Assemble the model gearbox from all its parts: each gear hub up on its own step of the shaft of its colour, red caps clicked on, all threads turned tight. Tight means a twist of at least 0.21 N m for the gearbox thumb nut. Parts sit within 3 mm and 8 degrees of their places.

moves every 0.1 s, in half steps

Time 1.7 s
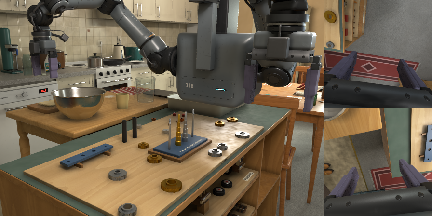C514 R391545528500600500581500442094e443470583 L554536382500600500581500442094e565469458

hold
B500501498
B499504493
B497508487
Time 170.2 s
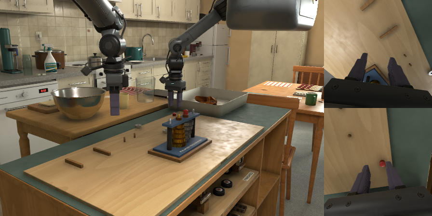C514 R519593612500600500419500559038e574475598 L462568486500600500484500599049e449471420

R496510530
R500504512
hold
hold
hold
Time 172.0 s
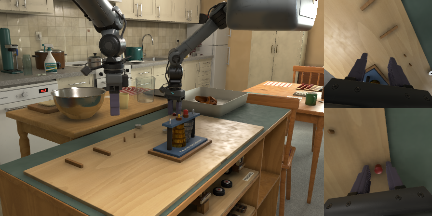C514 R519605614500600500419500559029e569484593 L462568486500600500484500599049e449471420

hold
hold
hold
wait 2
R500490500
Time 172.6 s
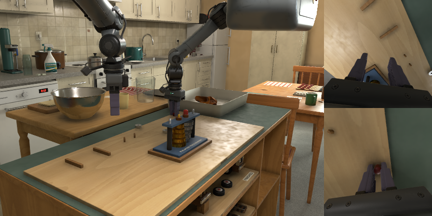C514 R519605614500600500419500558017e569484593 L462568486500600500484500599049e449471420

R499478497
R500462484
R501452463
R501454436
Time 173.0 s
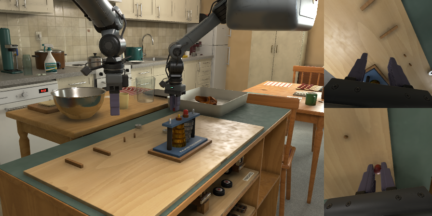C514 R519597608500600501419499559017e572478596 L462568486500600500484500599049e449471420

R501460415
R501464403
R500468401
R498468400
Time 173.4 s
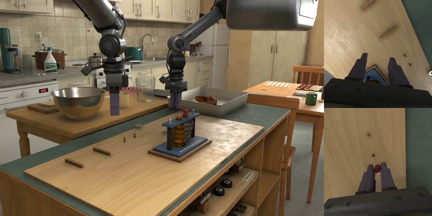C514 R519589587500600501419500559017e575473598 L462568486500600500484500599049e449471420

R499468398
R501468399e475486492
R501470399
R501468399
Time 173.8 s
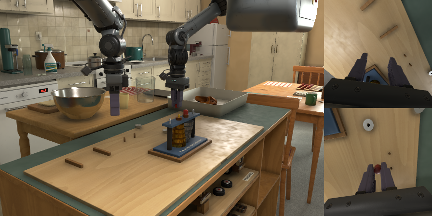C514 R518582564500600501419500559017e571470597 L462568486500600500484500599049e449471420

R499468398
R498468400
R499468398
R498468400
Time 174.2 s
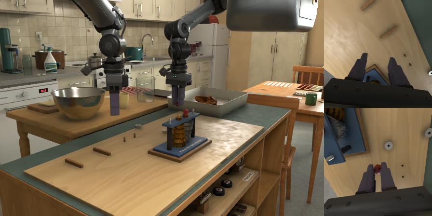C514 R518575544500600500419500559017e561470592 L462568486500600500484500599049e449471420

R501470399
R501472399
R499476398
R500484401e432490435
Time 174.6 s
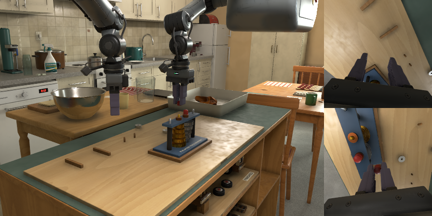C514 R518568519500600500419500559017e547470582 L462568486500600500484500599049e449471420

R500494405e431480425
R499502423e447490436
R501504443
R502502469
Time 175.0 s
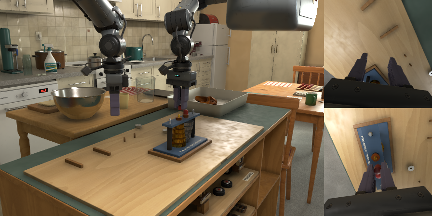C514 R518569503500600500419500559017e535468568 L462568486500600500484500599049e449471420

R501500487
R499500497
hold
hold
R496500495
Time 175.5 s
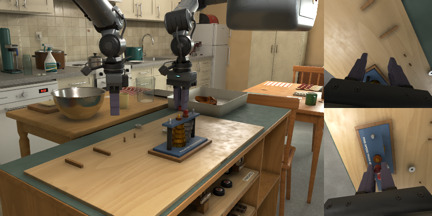C514 R518569503500600500419500559017e534469567 L462568486500600500484500599049e449471420

R493502492
R492506490
R492510493
R496514495
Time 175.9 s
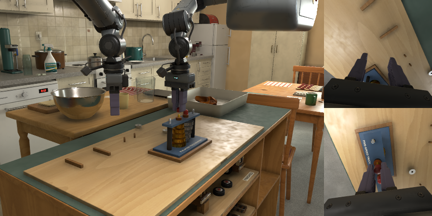C514 R516570501500600500419500559017e533470565 L462568486500600500484500599049e449471420

R499516497
R500516500
R500514500
R500512500
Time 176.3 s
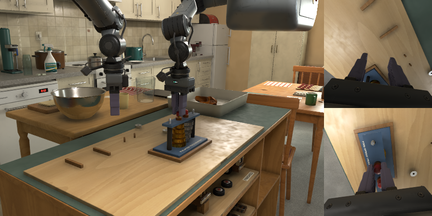C514 R516574500500600500419500558017e533472564 L462568486500600500484500599049e449471420

R500508500
R500504500
R500504500500500500510
R500504500500500500509
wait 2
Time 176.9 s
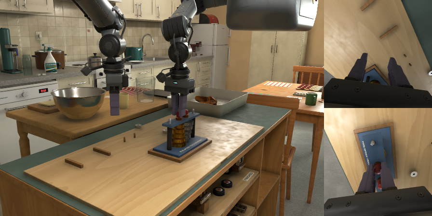C514 R516574500500600500419500558024e533473564 L462568486500600500484500599049e449471420

hold
hold
R500498500
R500492500
R500484500
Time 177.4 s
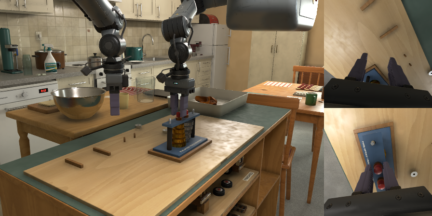C514 R516574500500600500419500558026e533472564 L462568486500600500484500599049e449471420

R500480500
R500480500
hold
hold
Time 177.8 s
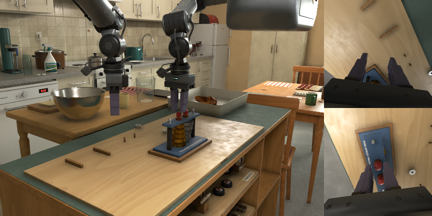C514 R516570500500600500419500558026e533470564 L462568486500600500484500599049e449471420

R500500500500500500474
hold
hold
hold
